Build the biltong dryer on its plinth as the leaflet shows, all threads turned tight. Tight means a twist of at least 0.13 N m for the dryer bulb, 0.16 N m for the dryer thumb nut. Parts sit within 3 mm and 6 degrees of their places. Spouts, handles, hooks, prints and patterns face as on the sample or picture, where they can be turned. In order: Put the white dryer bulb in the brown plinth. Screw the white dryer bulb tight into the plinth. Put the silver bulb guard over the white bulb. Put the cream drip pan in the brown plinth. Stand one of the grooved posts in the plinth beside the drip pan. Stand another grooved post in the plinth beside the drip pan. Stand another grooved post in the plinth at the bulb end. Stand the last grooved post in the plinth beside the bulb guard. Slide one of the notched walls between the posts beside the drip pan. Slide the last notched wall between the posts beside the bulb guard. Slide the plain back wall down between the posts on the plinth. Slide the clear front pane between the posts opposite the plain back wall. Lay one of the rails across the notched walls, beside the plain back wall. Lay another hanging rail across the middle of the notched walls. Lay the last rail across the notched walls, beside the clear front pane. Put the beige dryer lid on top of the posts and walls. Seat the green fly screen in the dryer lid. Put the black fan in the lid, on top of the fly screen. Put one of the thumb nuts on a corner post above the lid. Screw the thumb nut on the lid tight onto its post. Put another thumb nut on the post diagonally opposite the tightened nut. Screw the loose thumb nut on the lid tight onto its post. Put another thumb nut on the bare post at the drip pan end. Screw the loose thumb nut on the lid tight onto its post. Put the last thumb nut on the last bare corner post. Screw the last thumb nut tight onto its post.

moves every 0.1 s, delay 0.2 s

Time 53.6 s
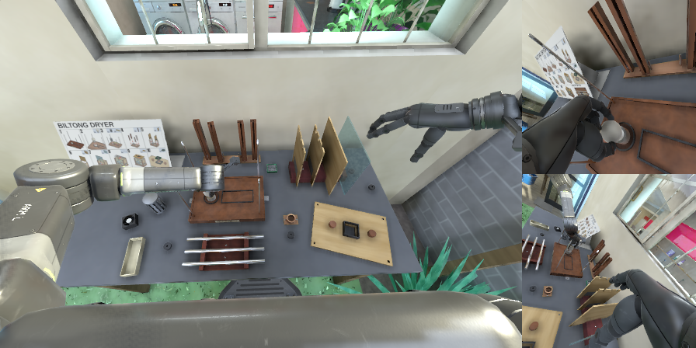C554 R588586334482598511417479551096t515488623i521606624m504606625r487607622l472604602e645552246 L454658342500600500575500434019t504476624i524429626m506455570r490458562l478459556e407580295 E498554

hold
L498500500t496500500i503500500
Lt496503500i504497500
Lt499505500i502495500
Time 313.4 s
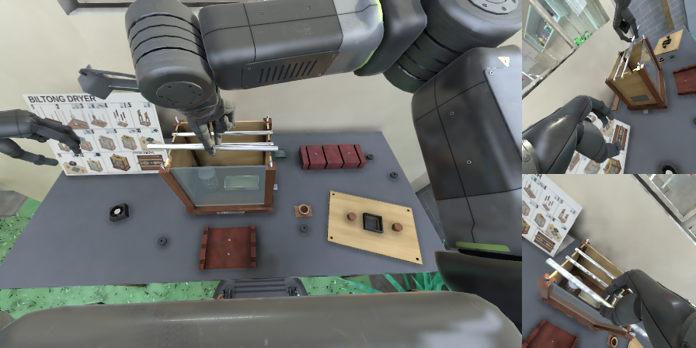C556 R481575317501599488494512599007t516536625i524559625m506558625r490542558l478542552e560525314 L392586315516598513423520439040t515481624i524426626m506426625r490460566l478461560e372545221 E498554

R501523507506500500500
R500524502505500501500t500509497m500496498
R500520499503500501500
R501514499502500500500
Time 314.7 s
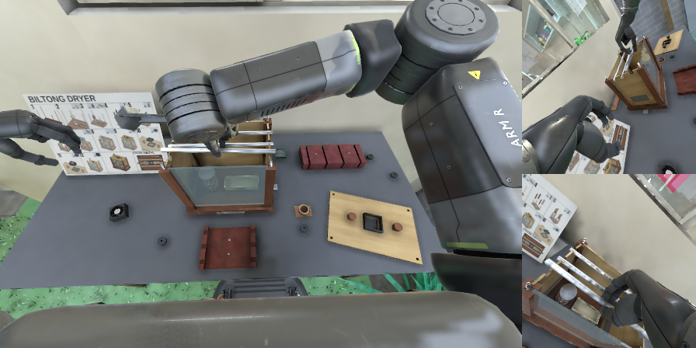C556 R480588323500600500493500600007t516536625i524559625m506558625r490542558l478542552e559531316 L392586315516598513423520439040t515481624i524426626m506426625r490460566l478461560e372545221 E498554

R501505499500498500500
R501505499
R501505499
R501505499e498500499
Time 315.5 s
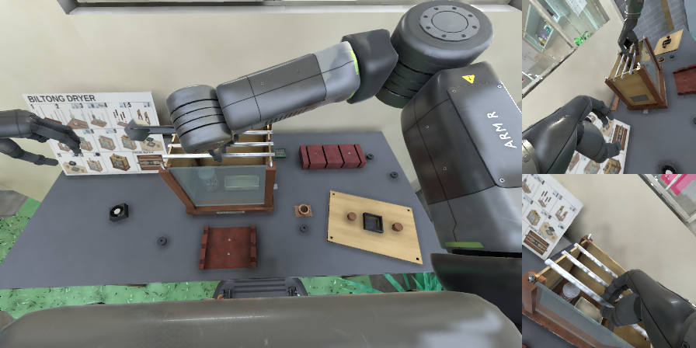C556 R480593322500600500490500599007t516536625i524559625m506558625r490542558l478542552e560533316 L392586315516598513423520439040t515481624i524426626m506426625r490460566l478461560e372545221 E498554

hold
R502500500500499500500
hold
hold
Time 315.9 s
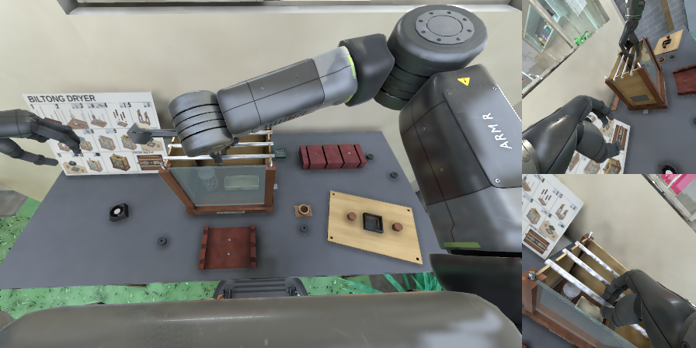C556 R480594322500600500490500599007t516536625i524559625m506558625r490542558l478542552e560534316 L392586315516598513423520439040t515481624i524426626m506426625r490460566l478461560e372545221 E498554

R501499500t499509497m500496499
hold
hold
hold
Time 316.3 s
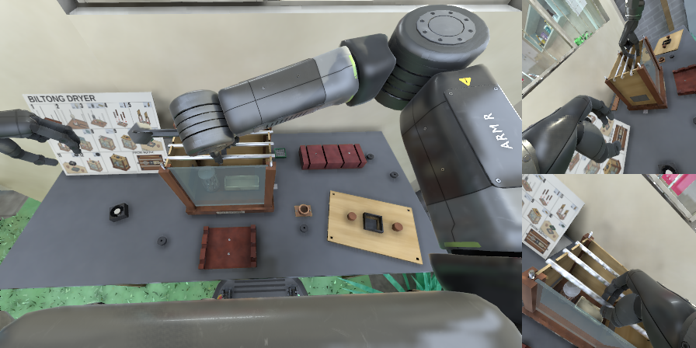C556 R480594322500600500489500599007t515536625i524559625m506558625r490542558l478542552e560534316 L392586315516598513423520439040t515481624i524426626m506426625r490460566l478461560e372545221 E498554

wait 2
Rt500505499i500498500m500498499
Rt500501500i500499500m500499500
Rt500499500i500501500m500501500
Rt500498500i500502500m500502500
Rt500498500i500503500m500503500
Rt500497500i500503500m500503500
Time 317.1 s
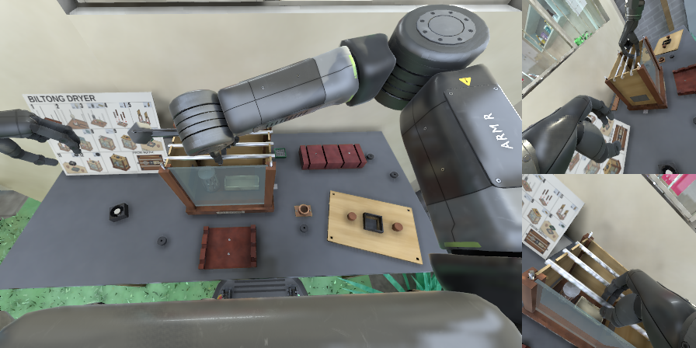C556 R480594323500600500489500599009t516535625i524559626m506558626r490542558l478542552e560534316 L392586315516598513423520439040t515481624i524426626m506426625r490460566l478461560e372545221 E498554

Rt500495500i500504500m500505500r500499502l500499502
Rr500497504l501497503
Rr500498506l501498504
Rl500500502
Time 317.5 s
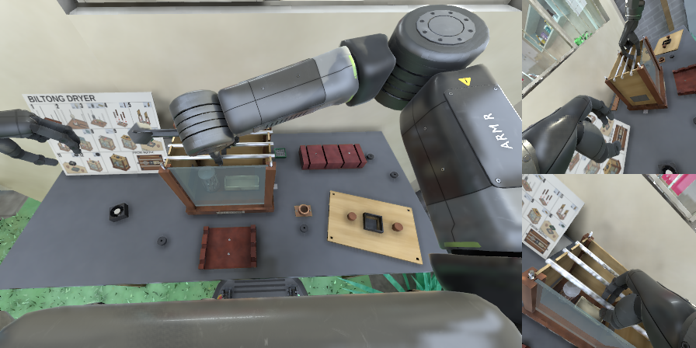C556 R480594322500600500489500599016t515531625i524563625m506562626r490542558l478541552e560534316 L392586315516598513423520439040t515481624i524426626m506426625r490460566l478461560e372545221 E498554

Rr500501503l500500502
Rr500500502l500500502
Rr500500502
Rl500500502
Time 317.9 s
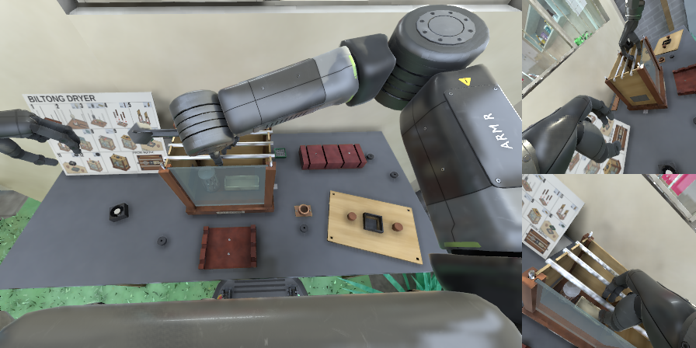C556 R480594322500600500489500599020t515529625i524565626m506564626r490540564l478539557e560534316 L392586315516598513423520439040t515481624i524426626m506426625r490460566l478461560e372545221 E498554

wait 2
R501492499l501500501
R501483499t500499500i500501500m500502500
R501471500500497500500t500493500i500507500m500507500
R502465499500494500500t500488500i500512500m500512500
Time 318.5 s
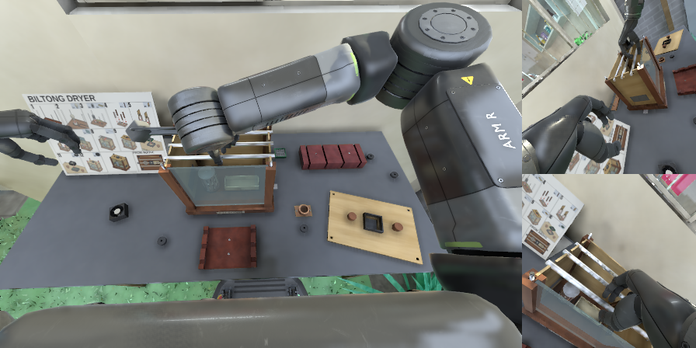C556 R480592322500600500489500599021t515529625i524565626m506565626r490540566l479539559e560533316 L392586315516598513423520439040t515481624i524426626m506426625r490460566l478461560e372545220 E498554

R510470498500492500500t500484500i500516500m500516500
R519482496500490500500t500482500i500517500m500517500
R533494494500488500500t500486499i500513499m500513499e540499496
R544503491500487500500t500492499e551504493
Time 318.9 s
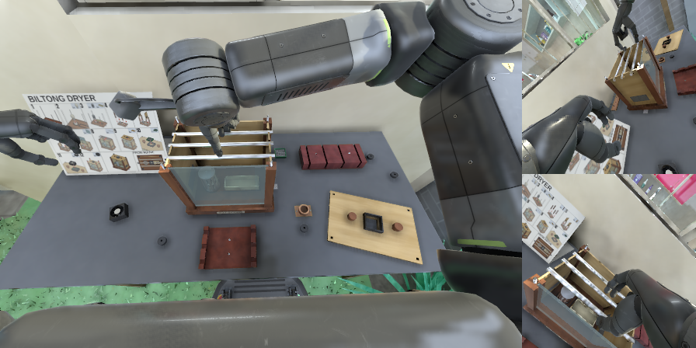C556 R483580322500600500480500598048t515515625i524579626m506579626r490540566l479539559e565528315 L392586315516598513423521439040t515481624i524426626m506426625r490460566l478461560e372545221 E498554

R551508490499486500500i500503500e560509488
R552509490499486500500
R552509489500486500500
R552508489500486500500
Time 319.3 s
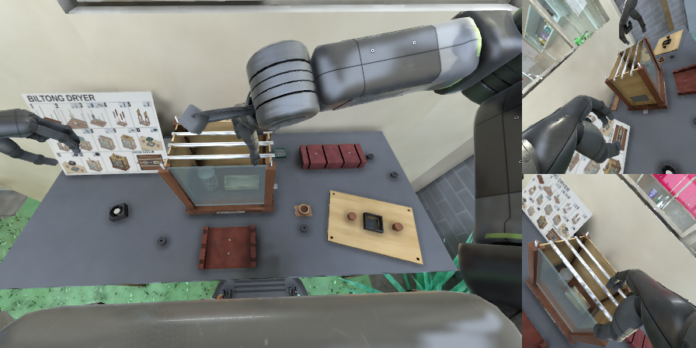C556 R502581319500600500460500592069t515505624i524589625m506589625r490540566l479539559e587529312 L392585315516598513423520439040t515481624i524426626m506426625r490460566l478461560e372545220 E498554

R552509489500486500500
R552509490500486500500e558517451
R553509490499486500500
R553508490499485500500
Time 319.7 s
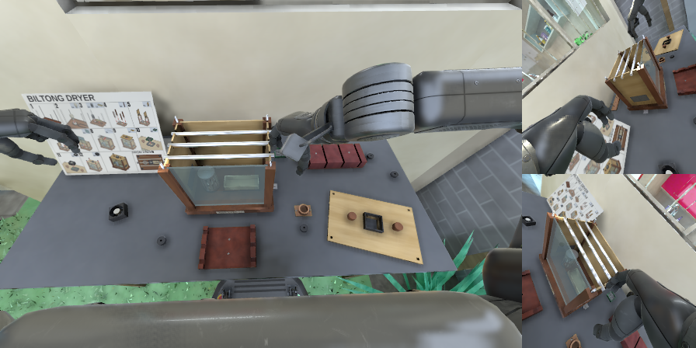C556 R524585314499600500441499581069t515505624i524589625m506589625r490540566l479539559e616537298 L391585315516598513423521439040t515481624i524426626m506426625r490460566l478461560e371545220 E498554

R552509490500485499500
R552509490500486499500
R553509490500486500500
R552508491500485500500
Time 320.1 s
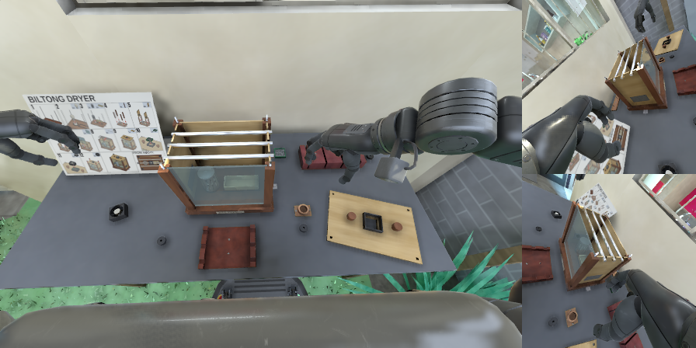C556 R547590310500600500425500566069t515505624i524589625m506589625r490540566l479539559e638546272 L391586315516598513423521439040t515481624i524426626m506426625r490460566l478461560e371545221 E498554

R553509491500485499500
R553510491500485499500
R552512491500485499500
R550515491500486499500e500505469
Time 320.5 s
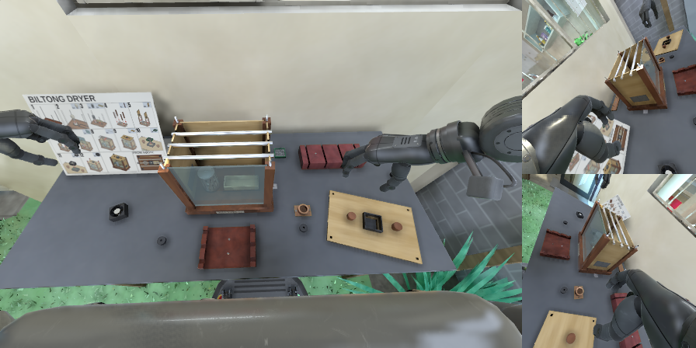C556 R570594307500600500413500549069t515505624i524589625m506589625r490540566l479539559e645551244 L391586315516598513423521439040t515481624i524426626m506426625r490460566l478461560e371545221 E498554

R545523492500487500500e498505478
R539532493500488500500e498502487
R530541495499491499500e500500494
R520547498500494499500e501501502
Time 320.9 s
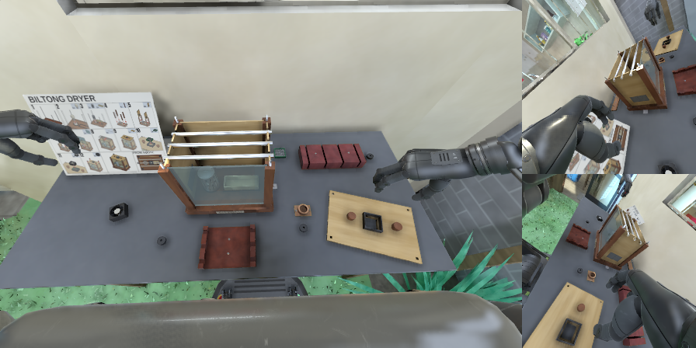C556 R591602303499600500405499530069t515505624i524589625m506589625r490540566l479539559e645553229 L391586315516598513423521439040t515481624i524426626m506426625r490460566l478461560e371545221 E498554

R511550499
R504549500
R501544501
R500536501
